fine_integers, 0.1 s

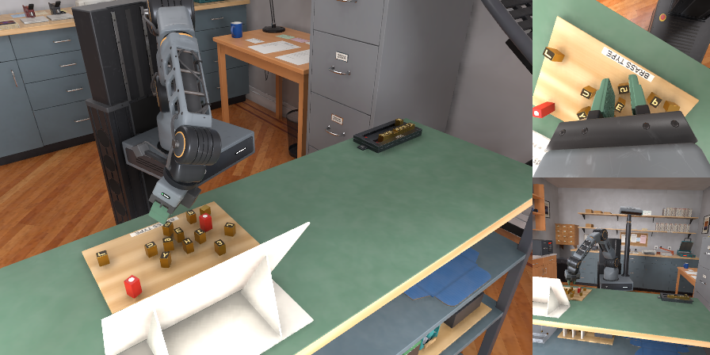R 353 -323 928, -47 -18 -87, -37 93 0, 25. Base. Camera 975 -764 1442, -53 67 -51, 79 61 -2
35339,-32321,92751,4894,-25773,1287,2497,0,0,0

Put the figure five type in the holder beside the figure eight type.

35392,-32411,91144,4854,-25780,1268,2497,7,-1,-3
